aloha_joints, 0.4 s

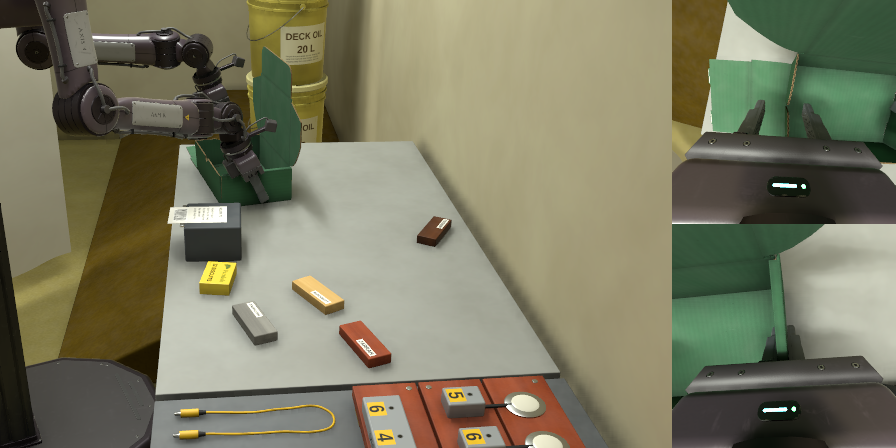R joints 0 13 -28 83 5 -57 34, 485 -151 21, 40 -5 -91, -13 -99 0, 9. L joints 3 6 -19 90 -13 -73 25, 506 108 96, 31 -6 -95, -12 -99 3, 54. Torso joints 904. Base. Camera -217 -1753 776, 44 79 -43, 88 -48 3
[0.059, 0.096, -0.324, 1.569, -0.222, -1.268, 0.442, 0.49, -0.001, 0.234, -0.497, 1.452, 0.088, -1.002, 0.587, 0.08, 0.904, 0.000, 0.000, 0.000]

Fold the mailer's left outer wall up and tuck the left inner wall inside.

[0.094, -0.012, 0.084, 1.526, -0.458, -1.398, 0.258, 0.50, 0.002, 0.238, -0.517, 1.416, 0.109, -0.953, 0.590, 0.05, 0.903, 0.000, 0.000, 0.000]
